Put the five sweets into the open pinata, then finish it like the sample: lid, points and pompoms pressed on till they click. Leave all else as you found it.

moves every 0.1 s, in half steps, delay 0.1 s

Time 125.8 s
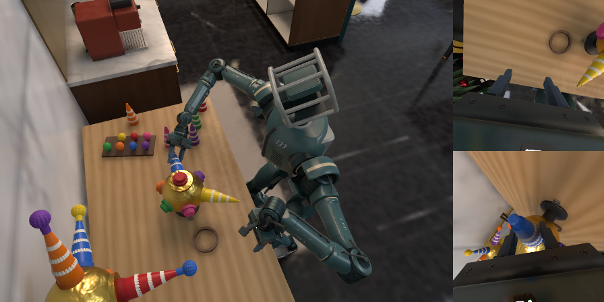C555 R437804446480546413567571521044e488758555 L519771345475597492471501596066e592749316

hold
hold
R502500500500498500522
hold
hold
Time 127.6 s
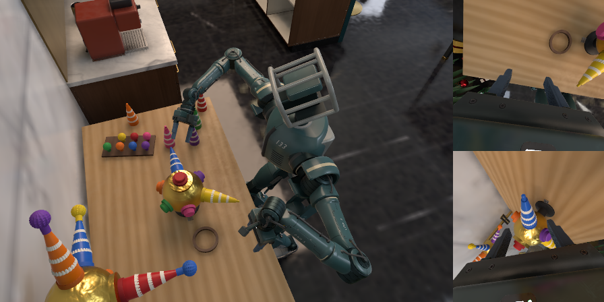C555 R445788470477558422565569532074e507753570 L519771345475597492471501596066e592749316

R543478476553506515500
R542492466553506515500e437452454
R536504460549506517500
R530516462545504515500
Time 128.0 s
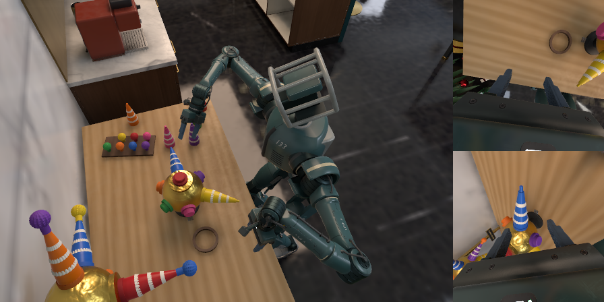C555 R454783466466579449559560554074e500747565 L519771345475597492471501596066e592749316

R522518469535504512500
R513514479524504509500
R509508488514502505500
R504504494
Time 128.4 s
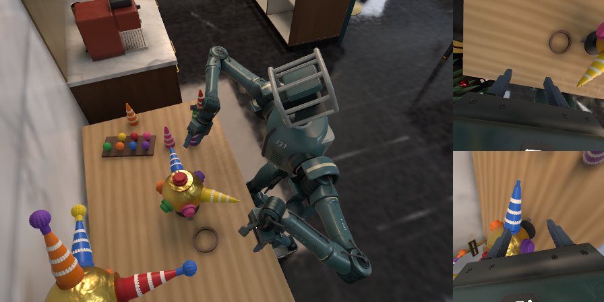C555 R458786460456586472556550566074e487738551 L519771345475597492471501596066e592749316

hold
hold
hold
B500500496
B501500485
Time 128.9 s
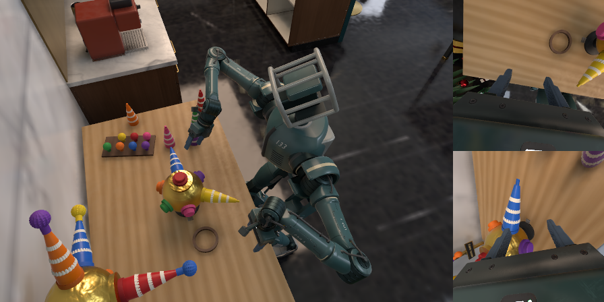C555 R459787459456586474556549567074e486737549 L519771345475597492471501596066e592749316

B502500469
B503501453
B504501441
B505501432
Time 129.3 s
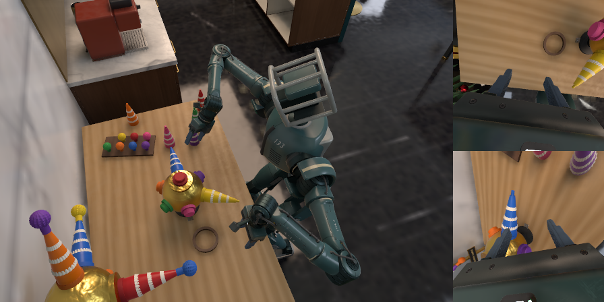C555 R459787468454586478561549563074e493737555 L510771349475597494478500598066e581749315

B505501428
B505501428
B505501432
R500500500 B505501440
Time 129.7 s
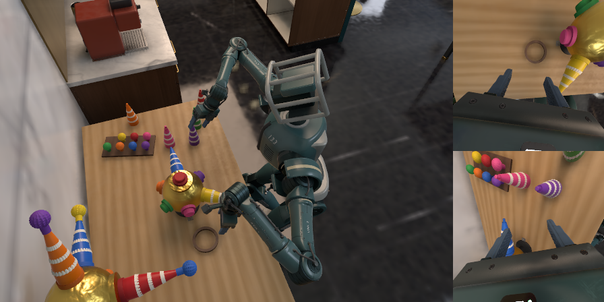C555 R463787490451586487572549549074e514737569 L489771363474597499498501600066e551749315

B503501453
B502500468
B501500485
hold
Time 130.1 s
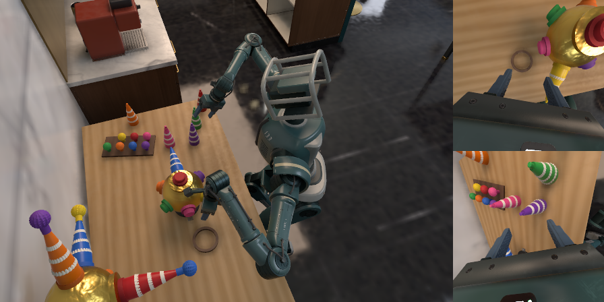C555 R469787505449586494578549538074e530737575 L476771376474597503513501599066e531749319

hold
hold
hold
hold
